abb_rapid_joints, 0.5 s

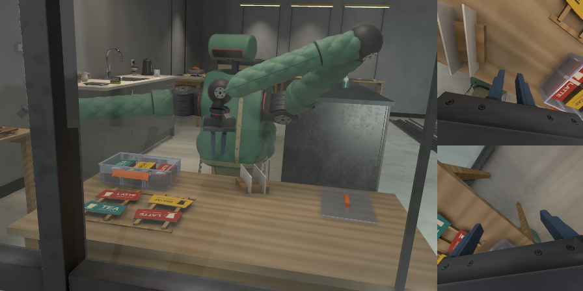R joints 77 63 -60 99 87 -108 66, 762 -479 932, 0 0 -100, -54 -84 0, 110. L joints 130 32 -119 125 -65 67 97, 574 42 934, 0 -1 -100, 29 -96 1, 22. Torso joints 484. Base. Camera 1797 308 1271, -95 -20 -25, -22 97 4
T_ROB_R: MoveAbsJ [76.9,63.3,-60.2,99.3,86.8,-108.4,66.5], vmax, fine, tool0;
T_ROB_R: g_MoveTo 110.0;
T_ROB_L: MoveAbsJ [129.7,31.7,-119.5,125.4,-65.1,66.8,96.5], vmax, fine, tool0;
T_ROB_L: g_MoveTo 22.1;
Set_torso [484.1];
Set_base [0.0,0.0,0.0];

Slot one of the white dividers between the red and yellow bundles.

T_ROB_R: MoveAbsJ [76.8,63.3,-60.2,99.1,86.8,-108.3,66.3], vmax, fine, tool0;
T_ROB_L: MoveAbsJ [131.5,41.7,-125.5,130.5,-69.9,67.7,97.4], vmax, fine, tool0;
